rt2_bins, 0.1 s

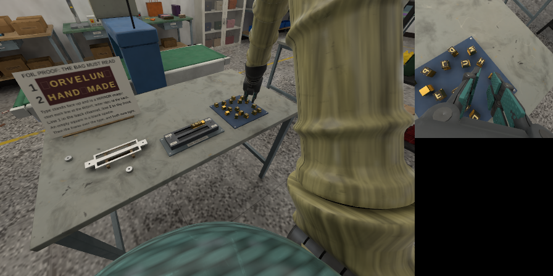R 748 -518 91, 37 -32 -87, -67 -74 -1, 25. Base. Camera 126 -29 541, 65 -25 -72, -36 -93 0

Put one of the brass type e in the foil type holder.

0 129 116 124 128 128 107 198 128 128 128
